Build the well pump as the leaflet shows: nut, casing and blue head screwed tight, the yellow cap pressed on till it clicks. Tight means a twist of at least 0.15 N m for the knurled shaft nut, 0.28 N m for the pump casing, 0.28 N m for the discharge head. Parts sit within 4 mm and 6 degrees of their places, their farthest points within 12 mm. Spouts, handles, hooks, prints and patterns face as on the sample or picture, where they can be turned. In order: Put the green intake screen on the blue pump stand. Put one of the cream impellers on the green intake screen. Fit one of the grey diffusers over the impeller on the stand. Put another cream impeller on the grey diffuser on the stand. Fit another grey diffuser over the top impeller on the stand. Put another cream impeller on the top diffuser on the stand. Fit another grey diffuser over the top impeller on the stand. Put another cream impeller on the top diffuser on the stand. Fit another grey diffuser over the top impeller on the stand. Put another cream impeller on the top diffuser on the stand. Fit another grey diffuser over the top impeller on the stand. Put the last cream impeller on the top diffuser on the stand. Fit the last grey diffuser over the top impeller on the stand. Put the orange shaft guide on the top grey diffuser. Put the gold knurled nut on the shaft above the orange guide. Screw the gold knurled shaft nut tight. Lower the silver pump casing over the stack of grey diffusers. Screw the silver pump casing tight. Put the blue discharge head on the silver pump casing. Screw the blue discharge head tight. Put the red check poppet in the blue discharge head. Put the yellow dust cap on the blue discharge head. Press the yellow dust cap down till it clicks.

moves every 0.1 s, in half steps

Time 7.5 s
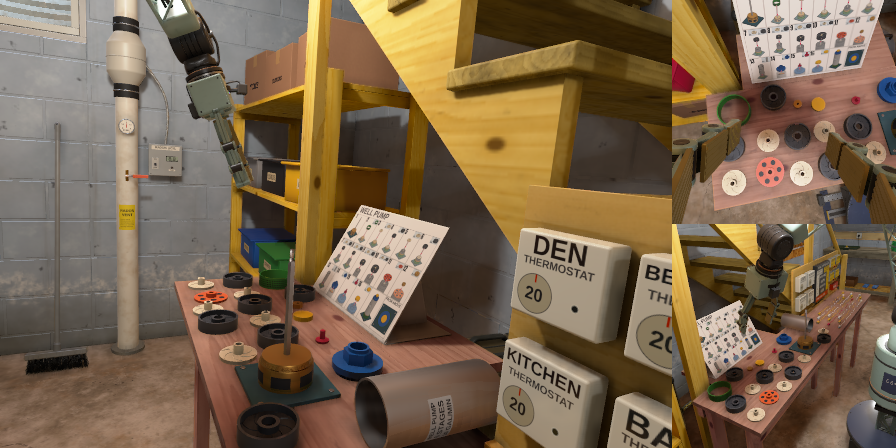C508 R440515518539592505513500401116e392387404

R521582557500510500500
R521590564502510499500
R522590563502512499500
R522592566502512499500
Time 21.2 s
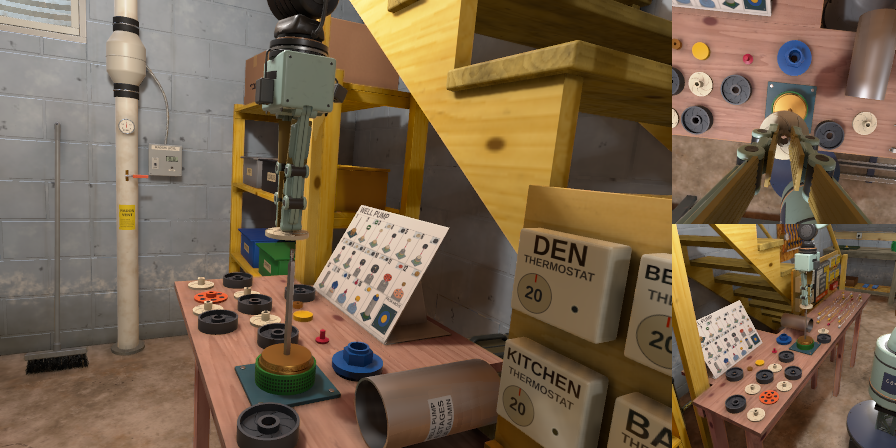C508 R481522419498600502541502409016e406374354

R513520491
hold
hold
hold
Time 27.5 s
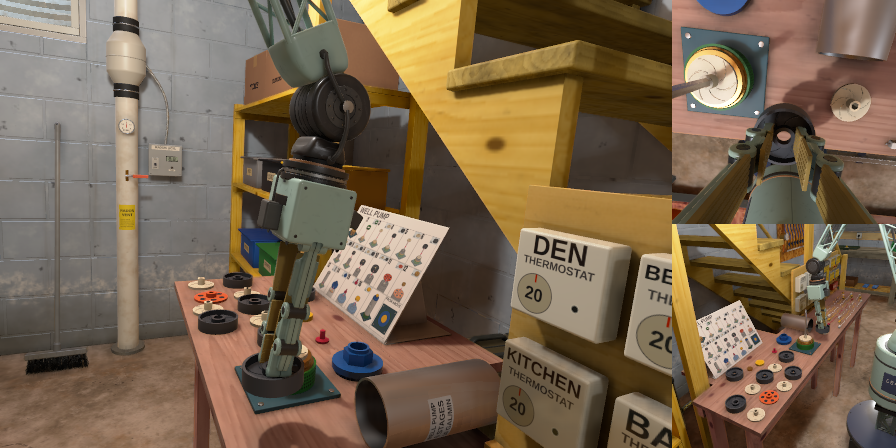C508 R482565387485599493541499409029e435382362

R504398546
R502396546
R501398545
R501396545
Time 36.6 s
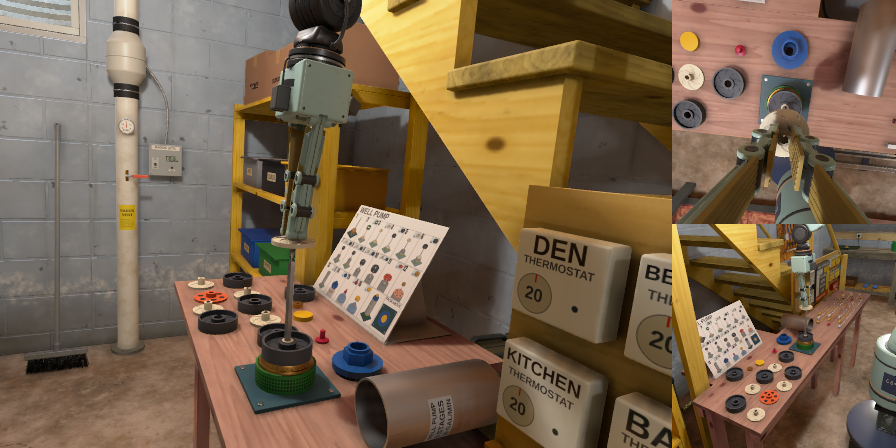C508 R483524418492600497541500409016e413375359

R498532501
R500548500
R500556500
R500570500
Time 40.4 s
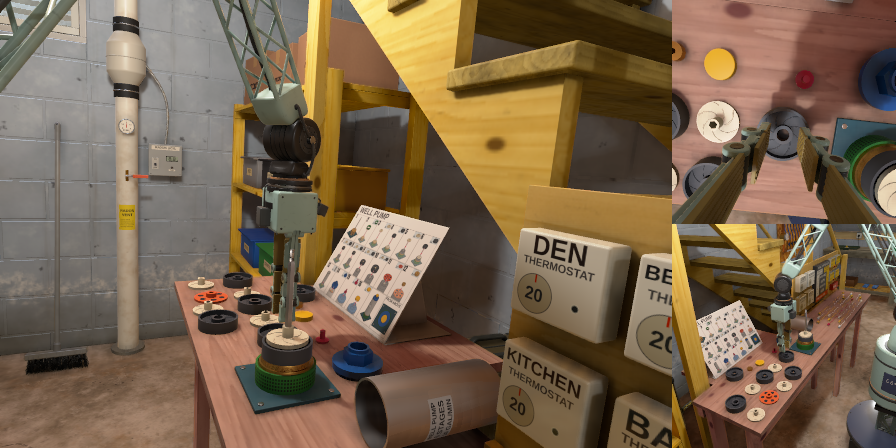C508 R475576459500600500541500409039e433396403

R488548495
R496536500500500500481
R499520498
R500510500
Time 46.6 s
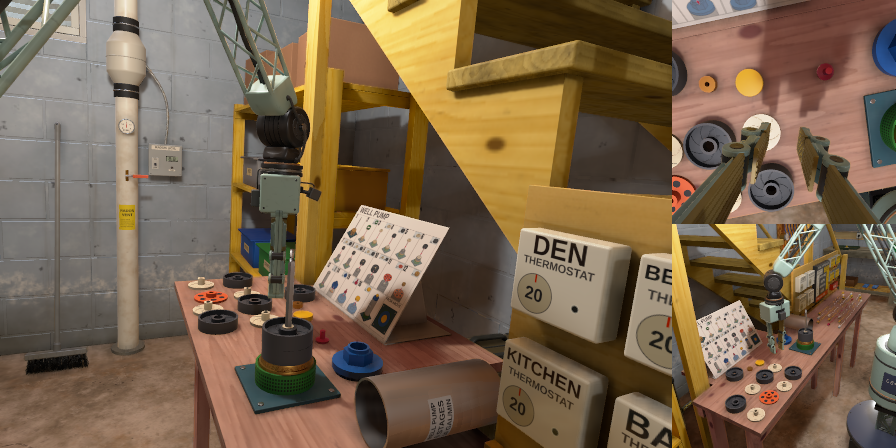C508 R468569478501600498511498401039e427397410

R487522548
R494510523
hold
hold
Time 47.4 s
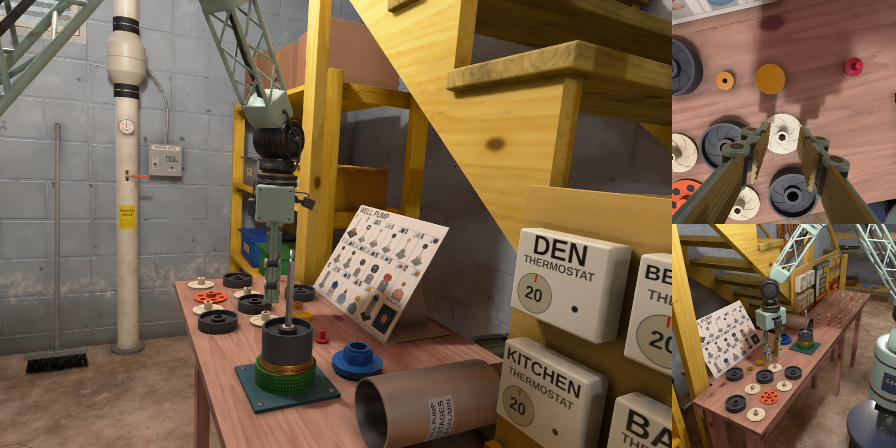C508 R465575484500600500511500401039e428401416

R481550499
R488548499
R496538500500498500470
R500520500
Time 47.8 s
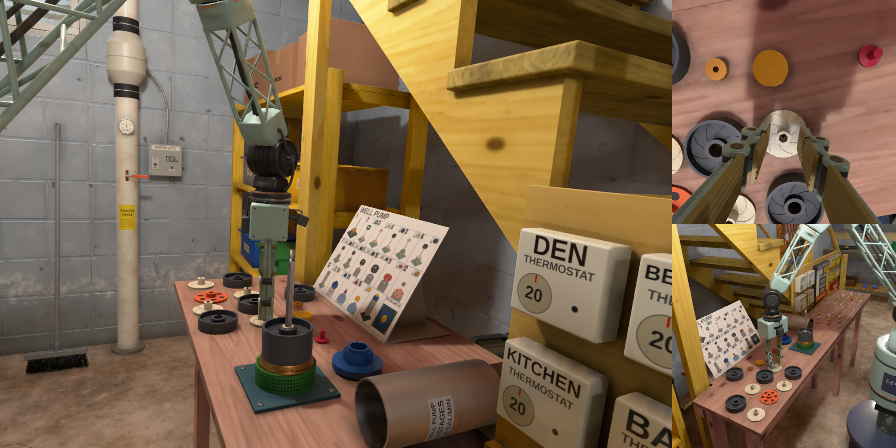C508 R463584484500600499513499401039e429405422

R498508501
hold
R500500500
hold
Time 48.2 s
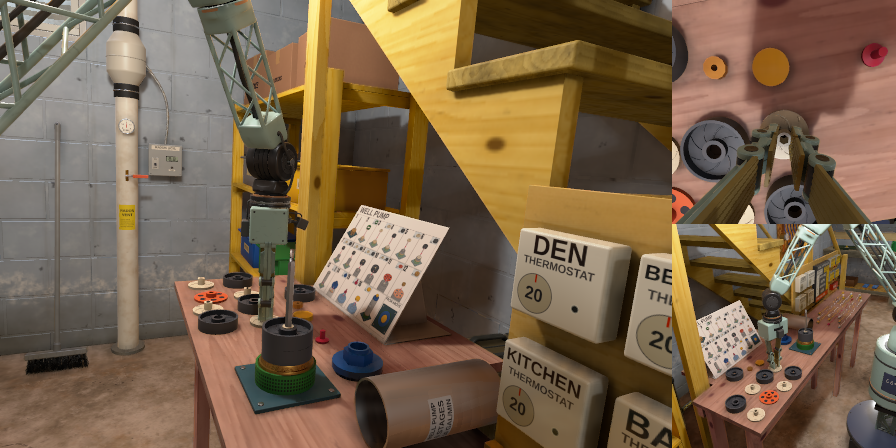C508 R462585484500600500513500401016e429406422

hold
hold
hold
R501476497
R502450492
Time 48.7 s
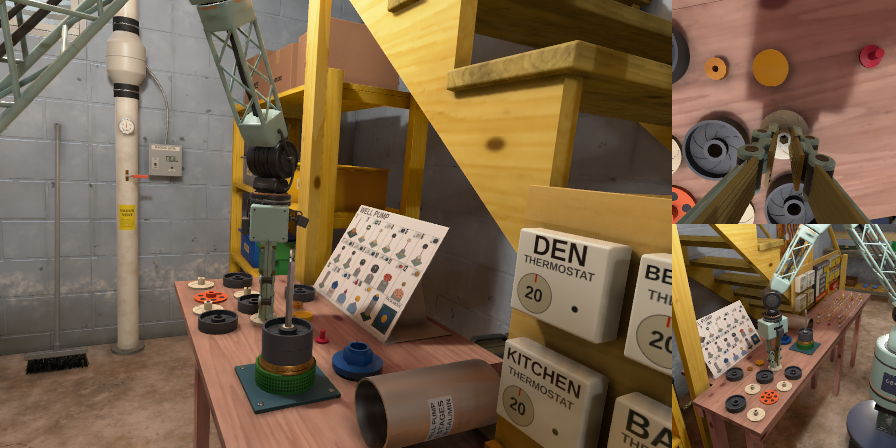C508 R463582483500600500513500401016e429405421

R508426473500496500500
R514420454500492500500
R518416436499490503500
R520420428498490501500
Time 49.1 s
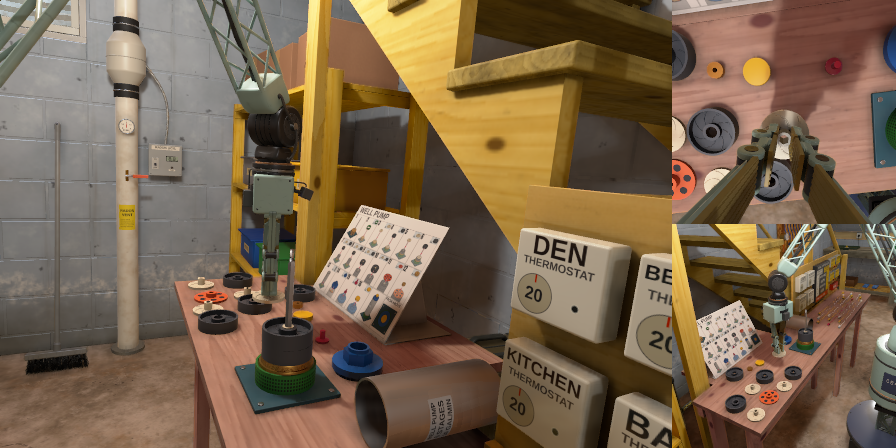C508 R466566473500600502519502402016e425394407

R524426426496490502500
R523426424496490500500
R524426426496488500500
R521424425496488500500
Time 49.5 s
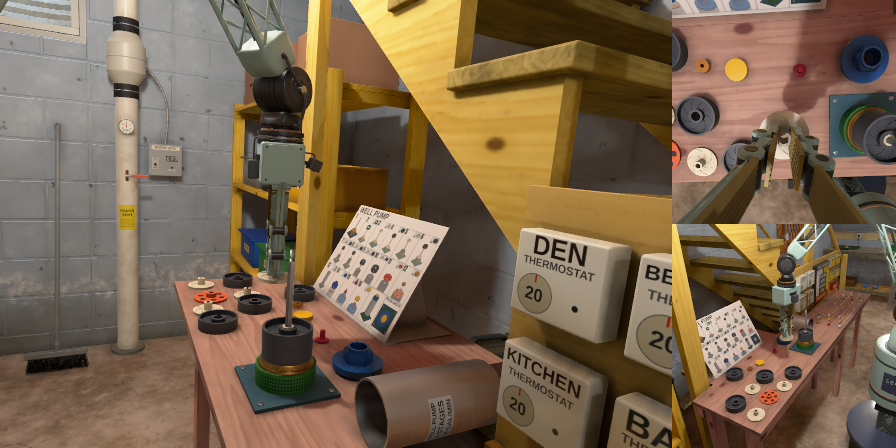C508 R470550458500600502527502404016e421385389

R523424424496488500500
R523424424496488500500
R524424426495488498500
R524426426495490498500
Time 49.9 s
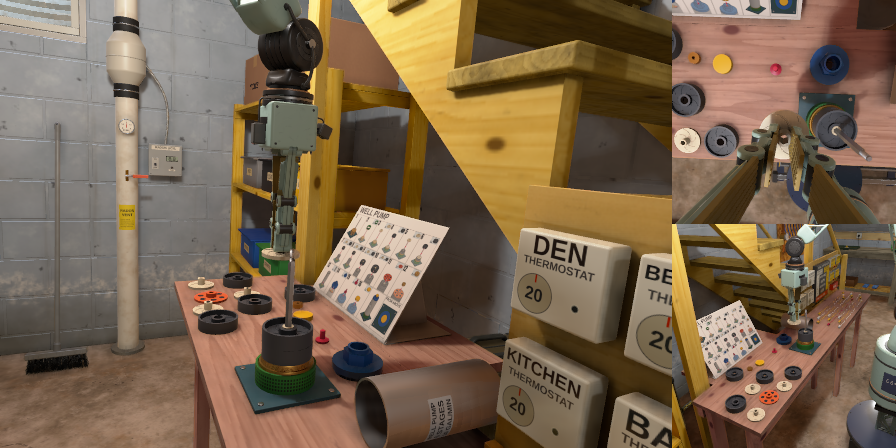C508 R475534442500600502535502406016e414378371

R525428423496490500500
R526434421496488500500
R527454415
R525480416
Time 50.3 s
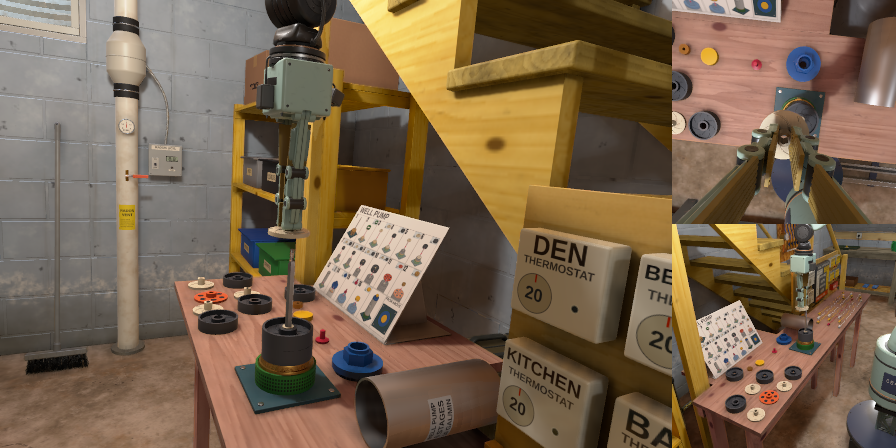C508 R479522427500600502541502409016e407374357

R521508437
R511522465
R505520488495498498500
R501508497
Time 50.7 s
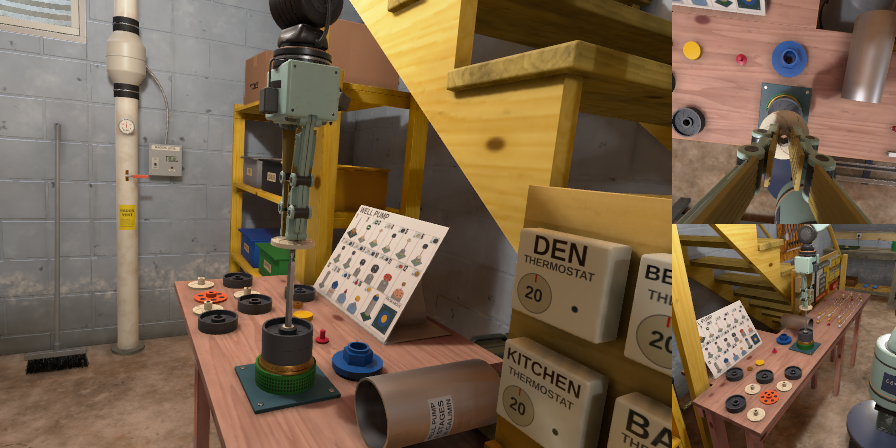C508 R482525418500600500542500409016e407374355

hold
hold
R500518500
R502536499
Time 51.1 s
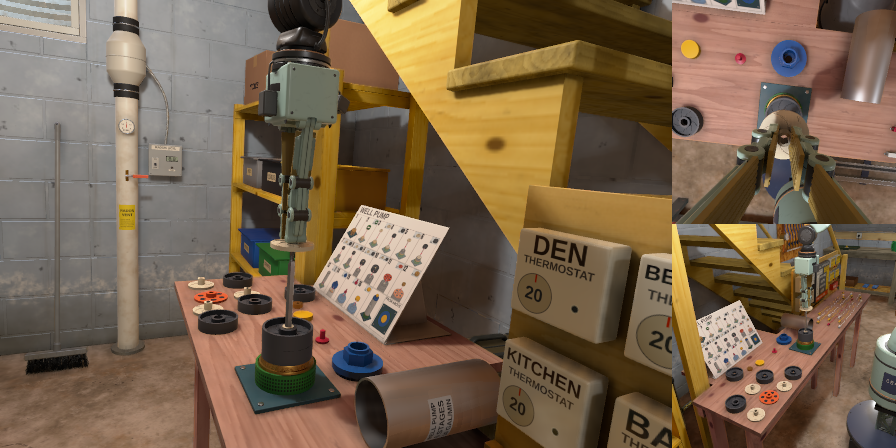C508 R482527418500600500542500409016e408374356

R502552499
R500560500
R498578501
R500594500
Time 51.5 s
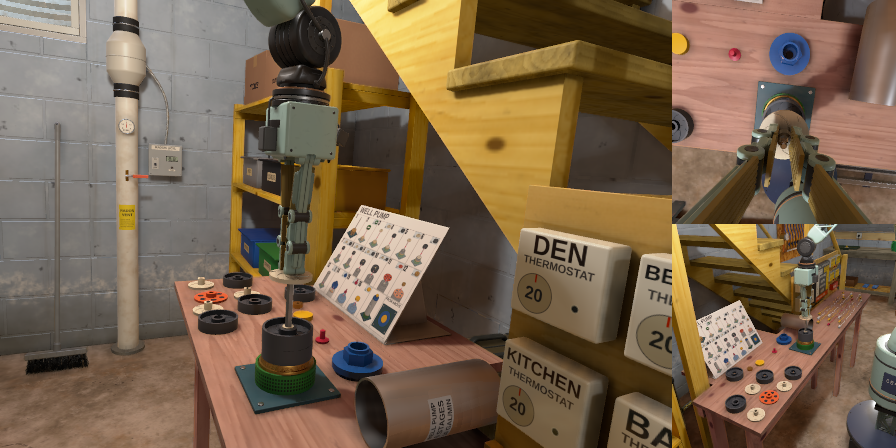C508 R482541418500600499541500409016e415376361

R500598500
R500588500
R502566499
R499542498502500499523
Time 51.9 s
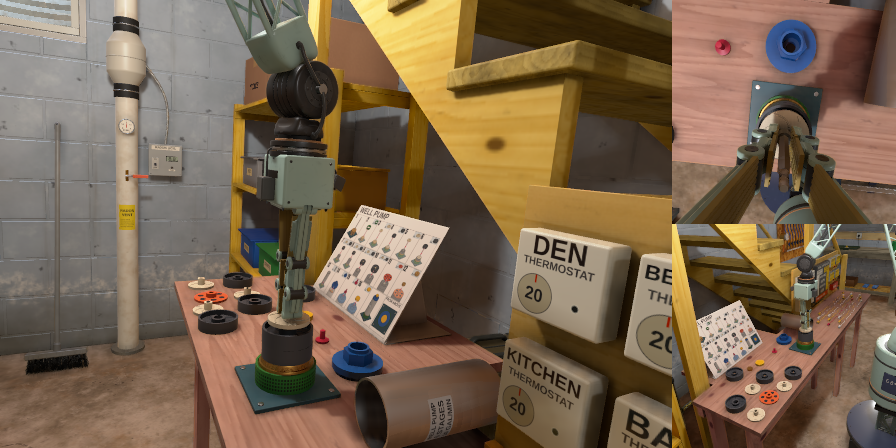C508 R482558418500600500542500409016e426381371

R499518498
R500508500
hold
hold
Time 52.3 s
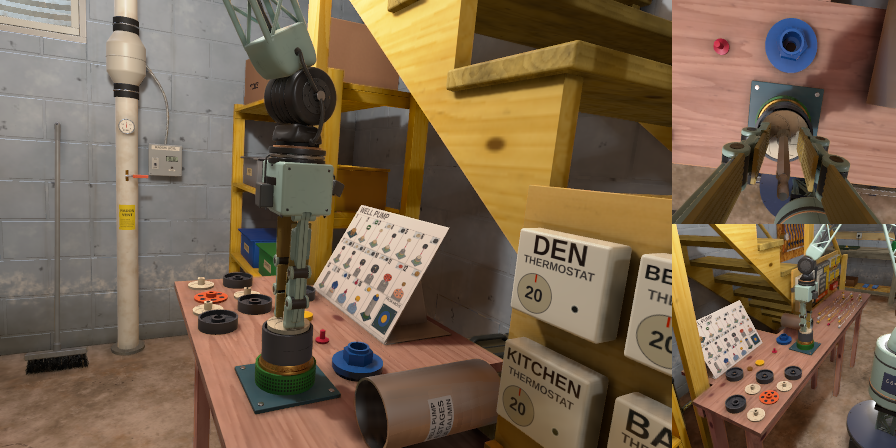C508 R482560418500600500542500409039e427382372

hold
R500500500
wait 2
R488478495
R470460491
R436462491
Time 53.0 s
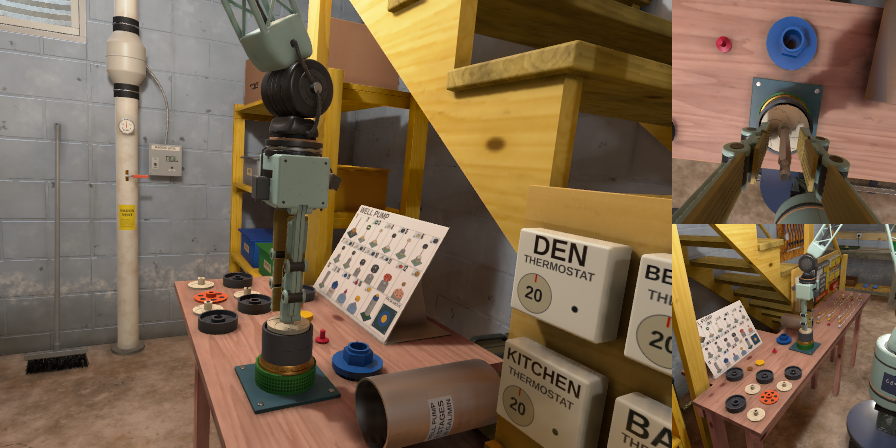C508 R479556417500600500542500409039e423380369

R412486504
R413504542
R434516581
R455524606
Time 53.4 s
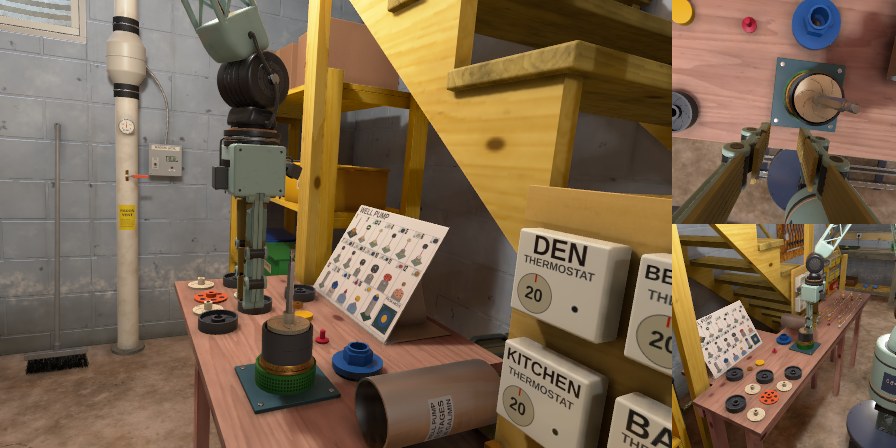C508 R463555425502600500541499409039e414378370

R459524610
R464524615
R465524612
R461528609505502504500
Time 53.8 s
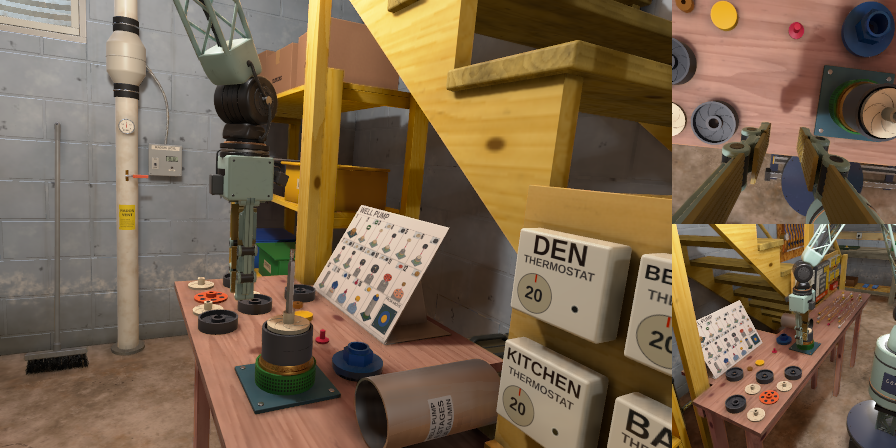C508 R455560448501600498541497409039e415383387

R456532605
R452538601
R450540593
R460534569
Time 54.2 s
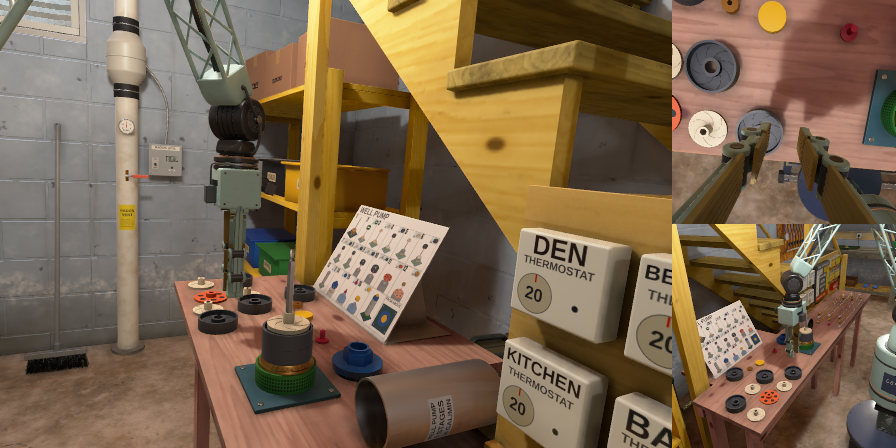C508 R446567469501600498541498409039e414390404

R472524545
R486512521
hold
hold
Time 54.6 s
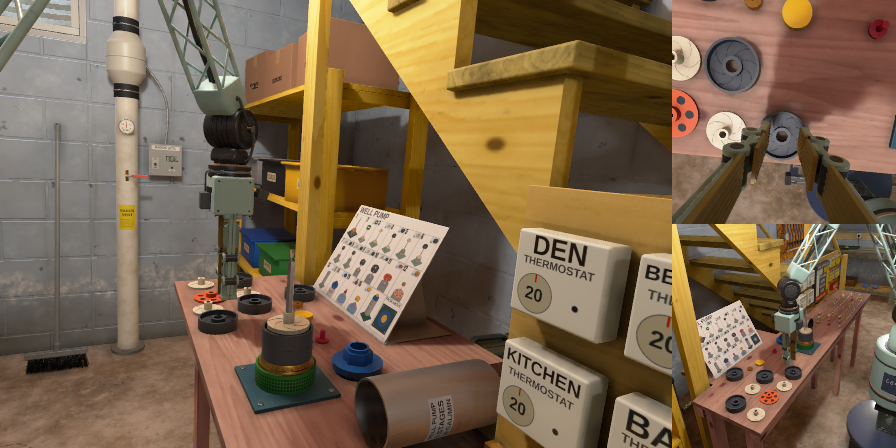C508 R442570474500600499541499409039e413392409

hold
R492514498
R486530494
R483546493
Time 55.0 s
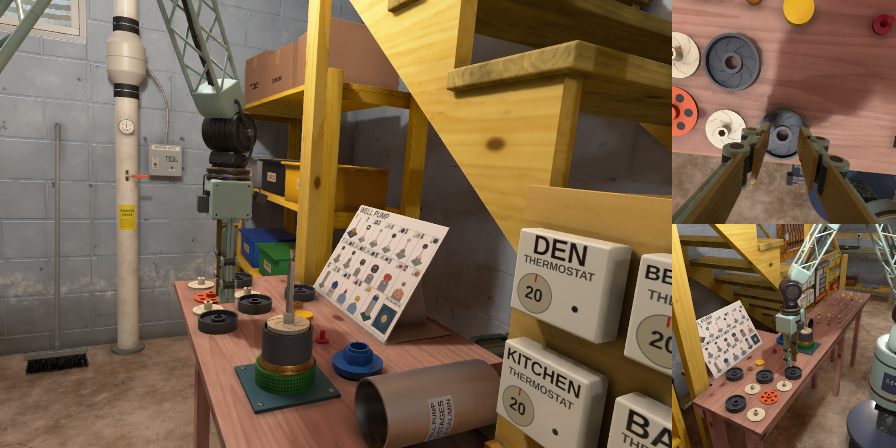C508 R440573474500600500541500409039e414393410

R485552492
R489548497
R495538498500500500481
R499520498
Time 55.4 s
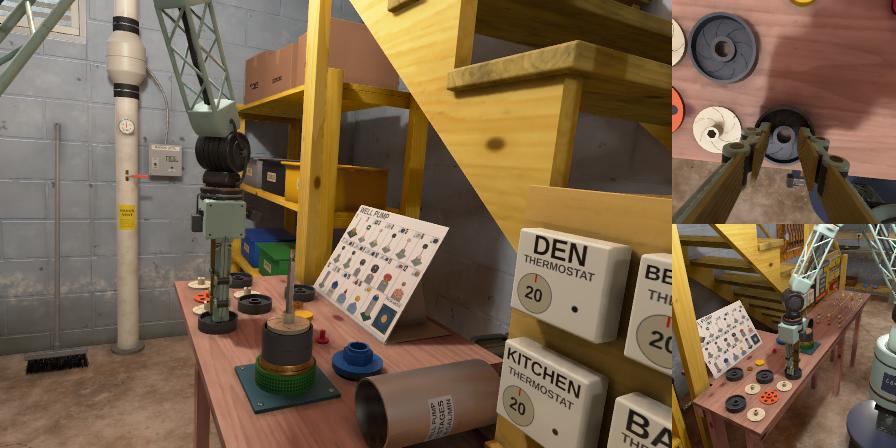C508 R438583473500600500541500409039e415397416

R500508500
hold
hold
hold
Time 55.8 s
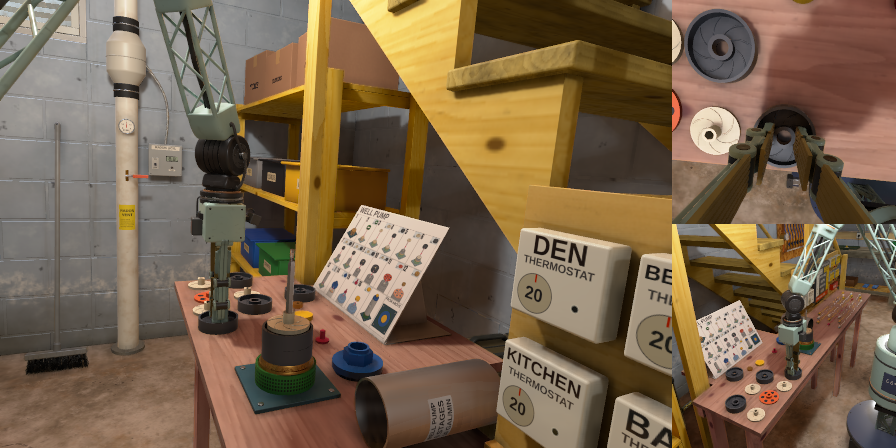C508 R438584473500600500541500409029e416398417

hold
R501476497
R505450493
R519424476
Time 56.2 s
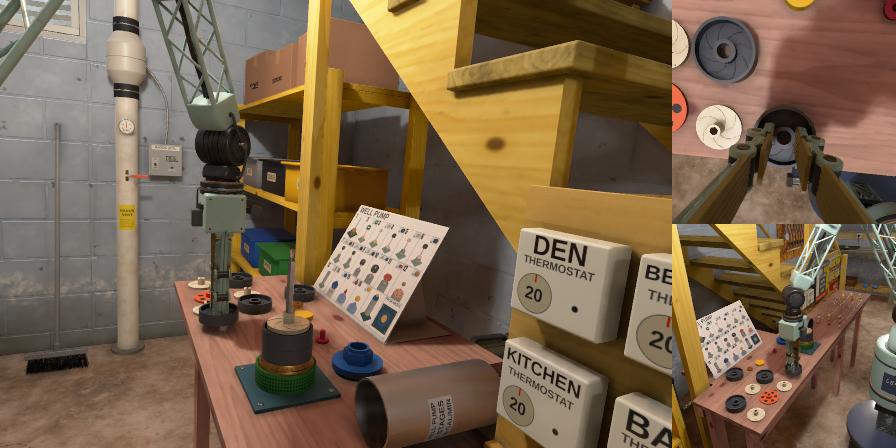C508 R439577472500600500541500409029e414395413

R533418460
R543416445
R548420441
R551426439
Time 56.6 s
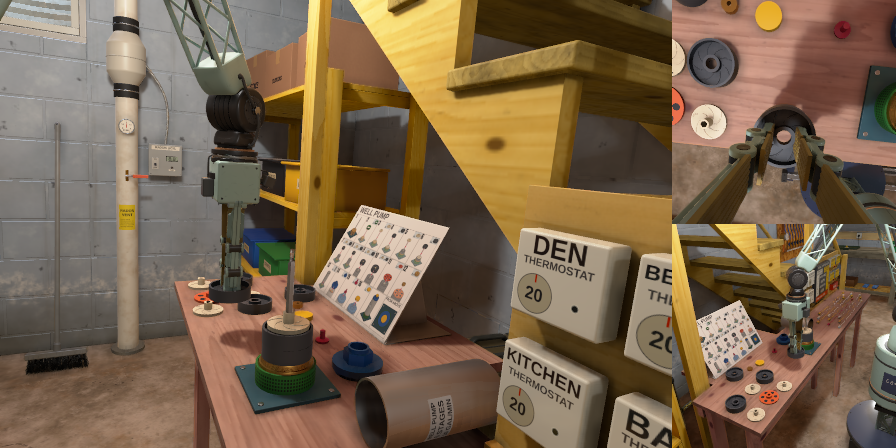C508 R448560461499600502541502409029e413386395

R551424439
R551424439
R551424439
R551426439
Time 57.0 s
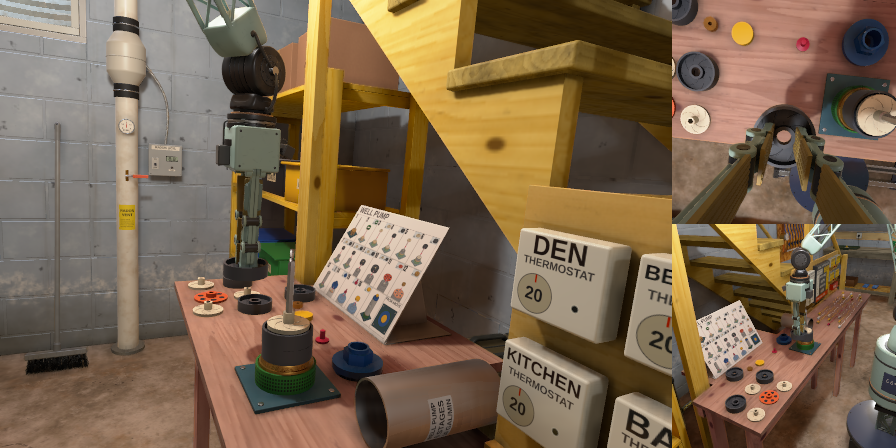C508 R458544448499600502541502409029e411379377

R550426437
R550426437
R553424438
R554426435
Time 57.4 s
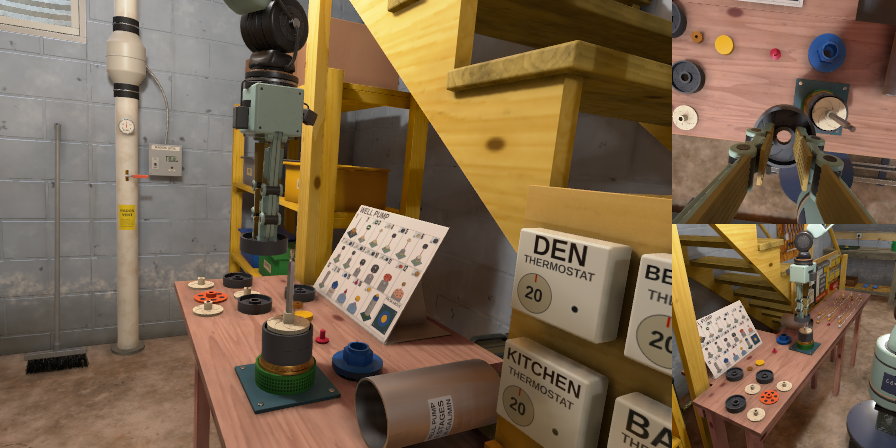C508 R469528435499600502541502409029e407375363

R553434433
R558454430
R558480430
R543506450
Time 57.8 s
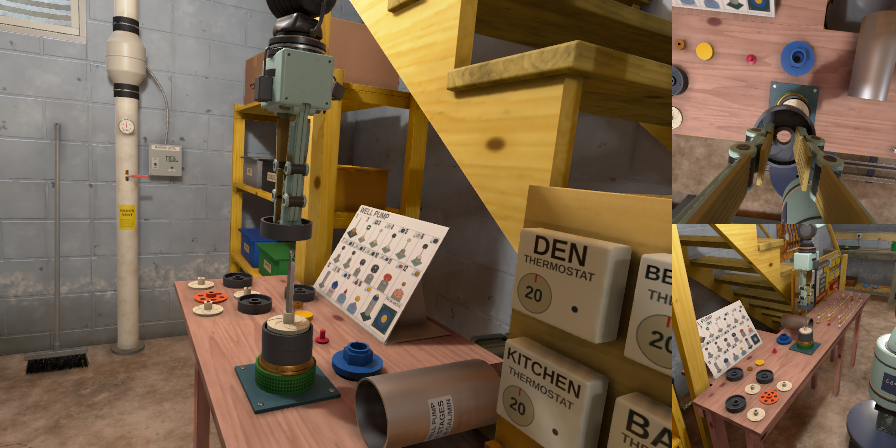C508 R480520421498600502541502409029e405373354

R524520473
R510518490
hold
hold
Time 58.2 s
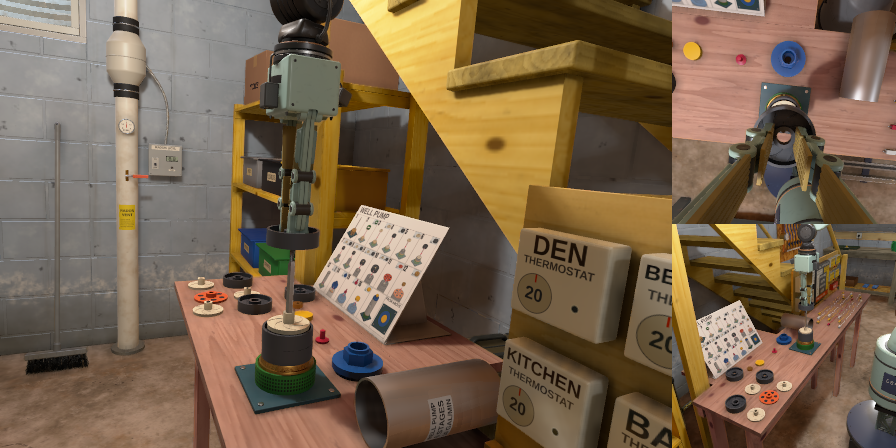C508 R482523418500600500541500409029e407374355

hold
R500518500
R500540500
R501570502
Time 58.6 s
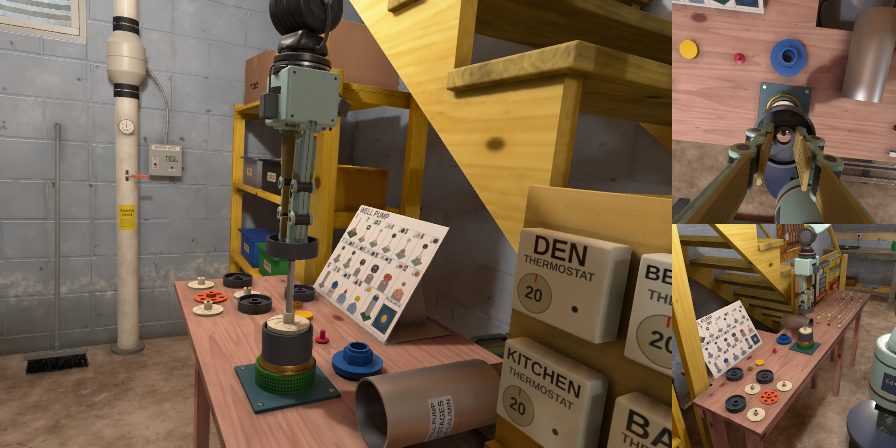C508 R482528418500600500541500409029e408374356

R501590502
R500602500
R500598500
R500580500
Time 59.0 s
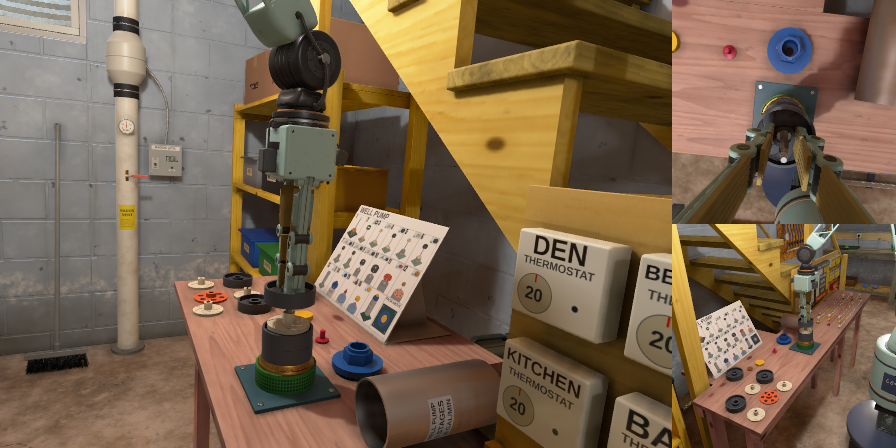C508 R482549418499600499541500409029e420378365

R500560500
R499542498
R500532500502500499510
R500516500
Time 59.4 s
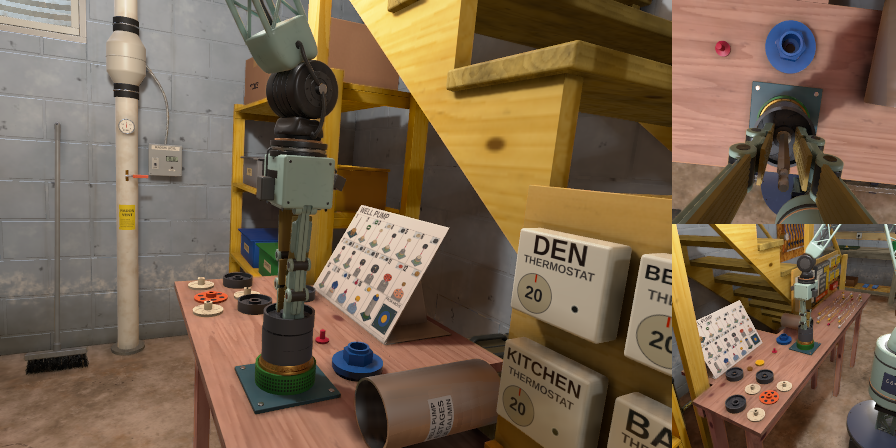C508 R482558418500600500541500409030e426381371

R499506498
hold
R500502500
hold
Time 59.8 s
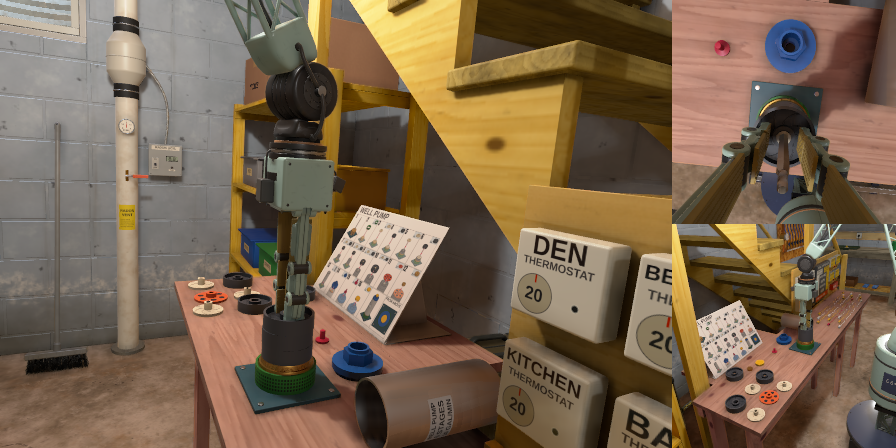C508 R482558418500600500541500409039e426381371

hold
hold
hold
R491478496
R474458494
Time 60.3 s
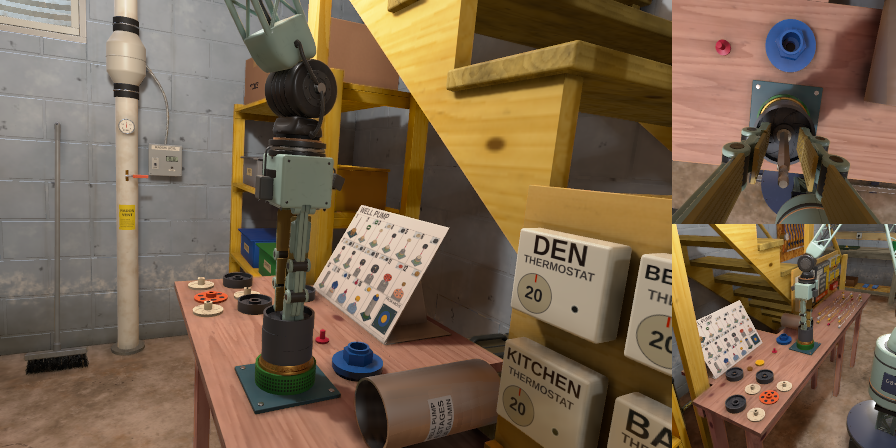C508 R481556418500600500541500409039e425381370

R442462502499502498500
R420484520500506500500
R423504555498510501500
R440514582499512503500
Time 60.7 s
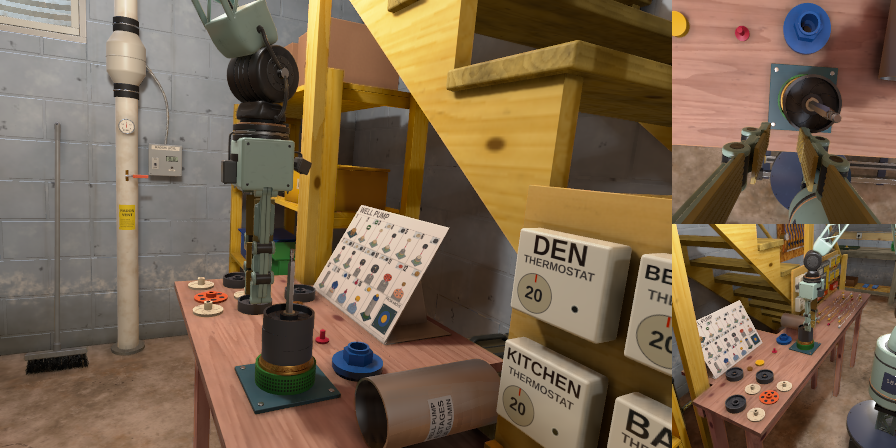C508 R467552425502600500536499407039e414377368

R451524603500512504500
R448522603502512504500
R449522604504512503500
R449522604504512503500
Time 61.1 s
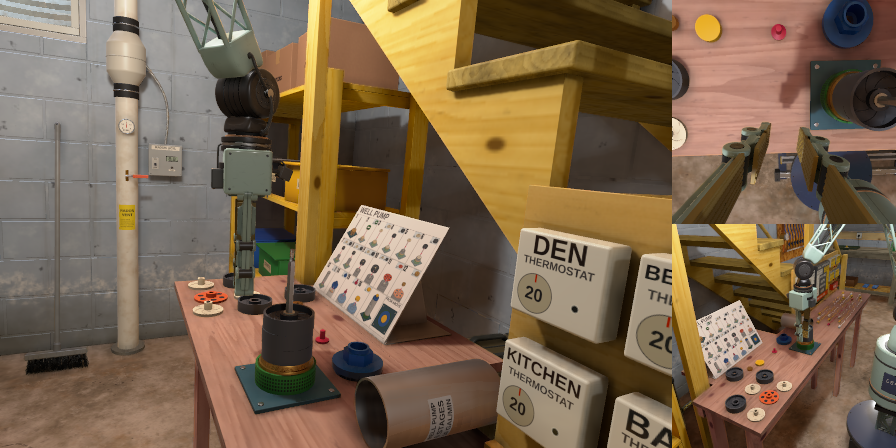C508 R456557446502600498527498404039e414381382

R452522605505512504500
R449522604506512503500
R449522604506512503500
R447522605504512503500
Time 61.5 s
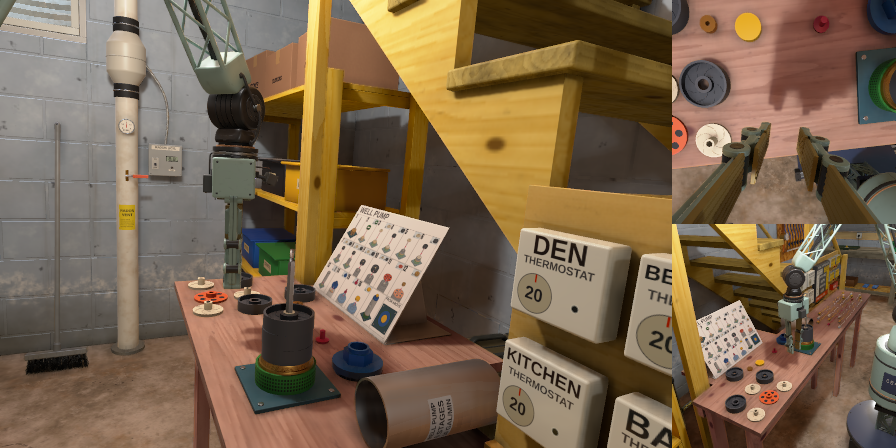C508 R446561467501600498519498402039e413387397

R448526603504512503500
R446530599505510502500
R446536595505506502500
R449540586
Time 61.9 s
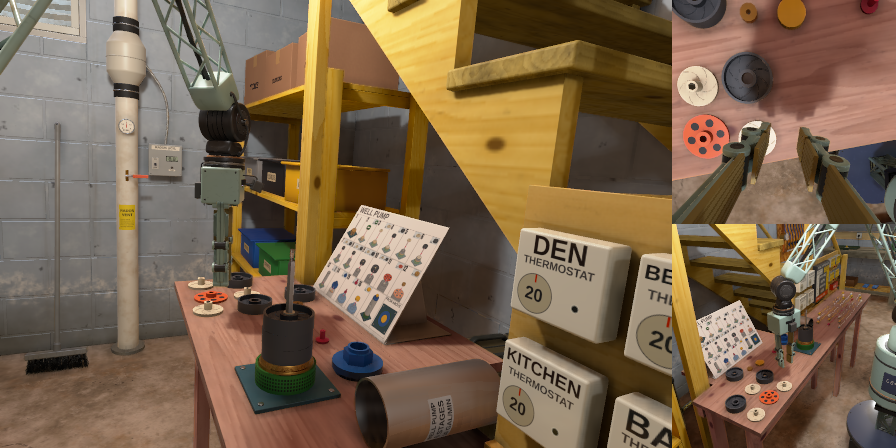C508 R435567487501600498513498401039e409394413

R460534565
R472522540
R486510521
hold
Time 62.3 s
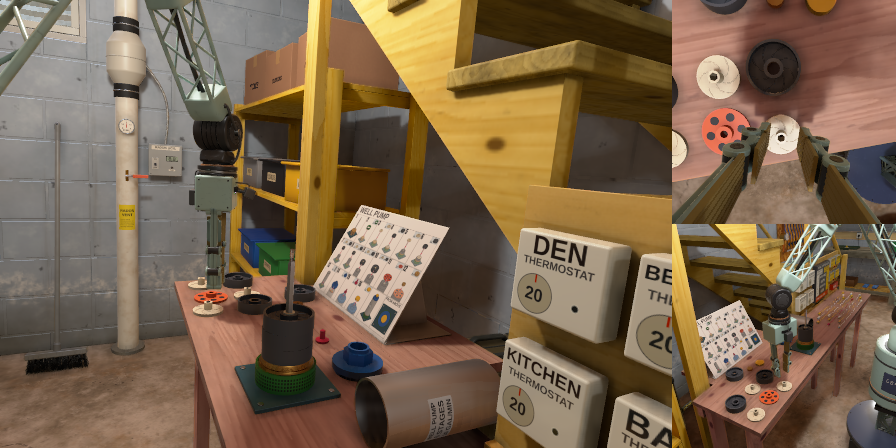C508 R430572495501600499513498401039e407398421

R500502500
hold
R500504500
R493514499
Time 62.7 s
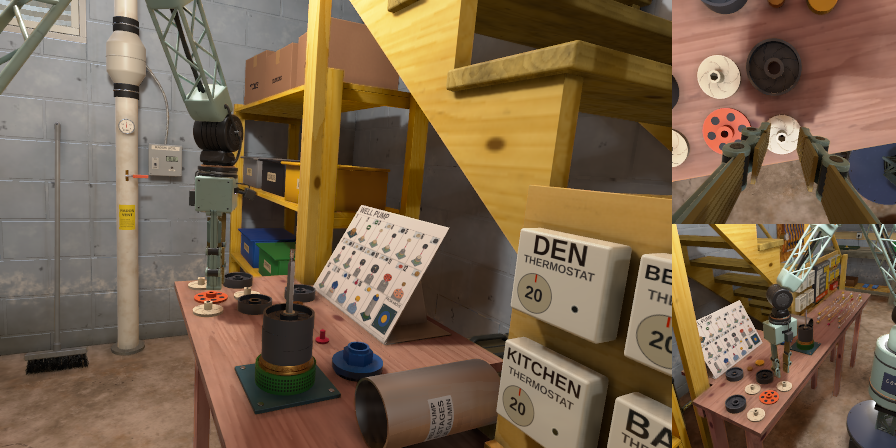C508 R430572495500600500513500401039e408398421

R486530499501502502500
R481544499
R483550498
R488548499
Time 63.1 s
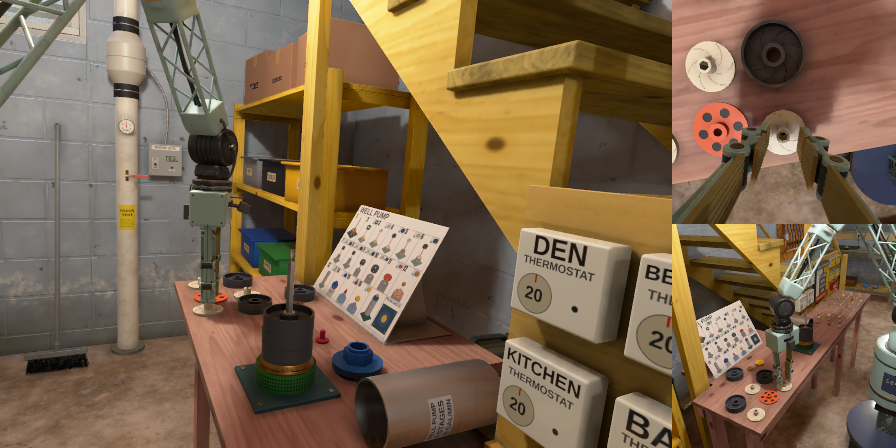C508 R426581494500600500512500401039e408402425

R496538500500500500470
R498520501
R499508498
R500502500
